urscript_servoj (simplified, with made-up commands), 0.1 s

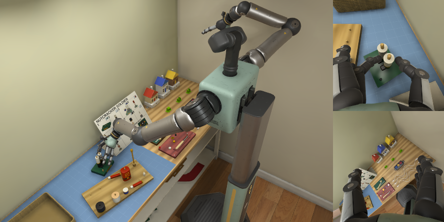R joints 49 124 -11 129 -71 20 -101, 402 -482 628, 63 -11 -77, -58 -73 -36, 126, tips 0 -75 145, 23 74 147, 0 74 147, -23 74 147. L joints 51 25 -65 50 -42 -78 -121, 671 412 99, 24 73 -64, 95 -32 0, 30, tips 0 25 144, 23 -88 140, 0 -23 146, -23 -88 140. Torso joints 935. Base. Camera -372 1019 1366, 48 -60 -64, -80 -60 -4
right: servoj([0.8466, 2.1727, -0.1914, 2.2587, -1.2421, 0.3548, -1.7545])
right: rq_move(0)
right: set_thumb([0.000, -0.075, 0.145])
right: set_index([0.023, 0.074, 0.147])
right: set_middle([0.000, 0.074, 0.147])
right: set_ring([-0.023, 0.074, 0.147])
left: servoj([0.8849, 0.4347, -1.1411, 0.8641, -0.7337, -1.3577, -2.1132])
left: rq_move(194)
left: set_thumb([0.000, 0.025, 0.144])
left: set_index([0.023, -0.088, 0.140])
left: set_middle([0.000, -0.023, 0.146])
left: set_ring([-0.023, -0.088, 0.140])
set_torso([0.935])
set_base([0.000, 0.000, 0.0000])

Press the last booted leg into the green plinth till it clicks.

right: servoj([0.8475, 2.1728, -0.1917, 2.2591, -1.2423, 0.3550, -1.7545])
left: servoj([0.8820, 0.4423, -1.1218, 0.8859, -0.7544, -1.3752, -2.1066])
left: rq_move(192)
left: set_index([0.023, -0.100, 0.132])
left: set_ring([-0.023, -0.100, 0.131])
set_base([0.000, 0.000, -0.0002])
